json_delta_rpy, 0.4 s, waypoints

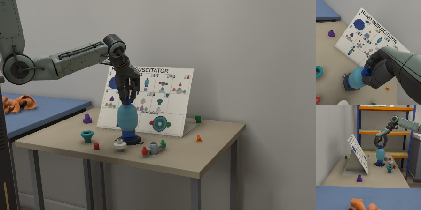R 487 -199 943, 0 0 -100, 100 8 0, 27, tips 18 32 149, 31 79 150, 7 78 149, -13 50 69. Base. Camera -890 -992 1328, 87 42 -25, 42 -91 -4

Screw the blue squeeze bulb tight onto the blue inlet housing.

{"arm": {"position": {"x": 1.1, "y": 1.0, "z": -0.2}, "rotation": {"roll": -0.2, "pitch": 0.0, "yaw": -26.8}, "grip": 0.10, "thumb": {"thumb_x": 5.0, "thumb_y": 23.0, "thumb_z": -7.0}, "index": {"index_x": -2.0, "index_y": -12.5, "index_z": -3.9}, "middle": {"middle_x": -0.2, "middle_y": -10.2, "middle_z": -3.9}, "ring": {"ring_x": 0.0, "ring_y": 2.5, "ring_z": -1.9}}}
